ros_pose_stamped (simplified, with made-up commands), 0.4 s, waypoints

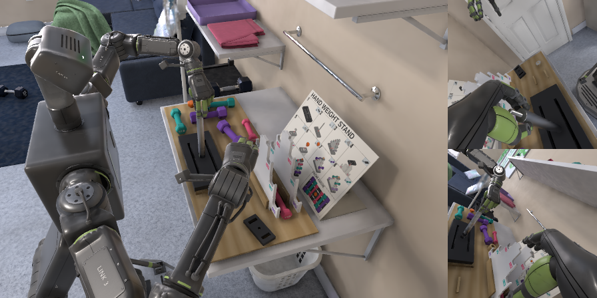R 401 -160 357, 23 41 -88, 42 78 47, 96, tips 15 -12 123, 21 106 124, 4 106 125, -13 107 122, -28 104 102. L 399 249 260, 0 1 -100, -13 99 1, 19, tips 15 -30 124, 25 -63 125, 6 -65 125, -10 -43 56, -22 -42 51. Base. Camera 196 -733 953, 22 72 -66, 96 -29 -1
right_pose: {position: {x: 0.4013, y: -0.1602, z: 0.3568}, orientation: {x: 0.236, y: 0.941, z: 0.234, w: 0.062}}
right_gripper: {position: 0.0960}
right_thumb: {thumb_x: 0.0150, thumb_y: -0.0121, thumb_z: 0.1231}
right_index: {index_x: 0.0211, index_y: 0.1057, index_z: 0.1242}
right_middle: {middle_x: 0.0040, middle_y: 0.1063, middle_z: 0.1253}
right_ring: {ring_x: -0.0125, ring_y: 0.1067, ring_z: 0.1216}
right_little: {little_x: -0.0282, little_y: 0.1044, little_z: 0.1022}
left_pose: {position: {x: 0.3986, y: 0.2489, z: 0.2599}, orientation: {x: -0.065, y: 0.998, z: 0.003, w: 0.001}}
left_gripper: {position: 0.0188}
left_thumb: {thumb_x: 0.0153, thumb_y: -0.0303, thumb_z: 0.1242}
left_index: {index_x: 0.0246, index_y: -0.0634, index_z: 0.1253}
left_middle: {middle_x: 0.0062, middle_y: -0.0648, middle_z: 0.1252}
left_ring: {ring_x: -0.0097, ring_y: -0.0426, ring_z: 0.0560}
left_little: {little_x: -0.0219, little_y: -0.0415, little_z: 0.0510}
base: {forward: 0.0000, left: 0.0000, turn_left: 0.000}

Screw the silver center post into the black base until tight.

right_pose: {position: {x: 0.4012, y: -0.1599, z: 0.3570}, orientation: {x: 0.236, y: 0.941, z: 0.234, w: 0.062}}
right_thumb: {thumb_x: 0.0149, thumb_y: -0.0120, thumb_z: 0.1231}
right_ring: {ring_x: -0.0126, ring_y: 0.1067, ring_z: 0.1216}
left_pose: {position: {x: 0.3999, y: 0.2483, z: 0.2598}, orientation: {x: 0.306, y: 0.952, z: 0.002, w: -0.001}}
left_gripper: {position: 0.0202}
left_thumb: {thumb_x: 0.0153, thumb_y: -0.0286, thumb_z: 0.1242}
left_index: {index_x: 0.0244, index_y: -0.0650, index_z: 0.1254}
left_middle: {middle_x: 0.0062, middle_y: -0.0668, middle_z: 0.1252}
left_ring: {ring_x: -0.0098, ring_y: -0.0428, ring_z: 0.0558}
left_little: {little_x: -0.0216, little_y: -0.0415, little_z: 0.0510}
base: {forward: 0.0001, left: 0.0000, turn_left: 0.000}
